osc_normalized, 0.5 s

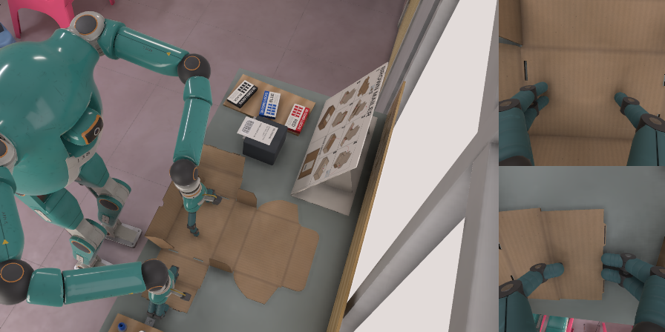R 524 -289 4, 1 12 -99, 2 -99 -12, 49, tips 0 -32 129, 12 33 131, -12 33 130. L 521 -36 20, 21 3 -98, 2 -100 -2, 99, tips 0 58 146, 12 -58 147, -12 -58 147. Base. Camera 813 -632 1358, -14 52 -84, 93 36 6

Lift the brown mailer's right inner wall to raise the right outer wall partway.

[-0.001, 0.001, 0.058, -0.124, 0.006, 0.002, 0.47, 0.000, 0.000, 0.000, 0.000, -0.015, -0.005, 0.000, -0.026, 0.003, 0.000, 0.000, 0.000, 0.000, 0.000, 0.000, -0.34, 0.000, 0.010, -0.002, 0.000, 0.000, 0.000, 0.000, 0.008, 0.000, 0.000, 0.000, 0.000]
